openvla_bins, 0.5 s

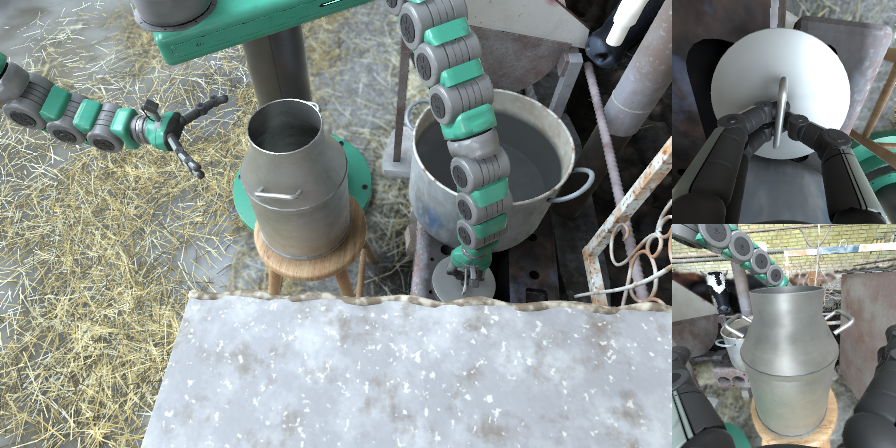R -244 -188 948, 99 7 -12, -13 84 -53, 126, tips 0 -102 126, 12 102 129, -12 102 129. L 329 139 1182, 7 55 84, -99 -7 13, 0, tips 0 0 142, 12 -2 144, -12 -2 144. Camera 1435, -7 -54 -84

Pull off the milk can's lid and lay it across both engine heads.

128 128 128 128 128 128 255 128 128 128 128 128 128 128 128 128 128 128 128 128 128 128 40 128 160 142 128 100 138 128 100 138
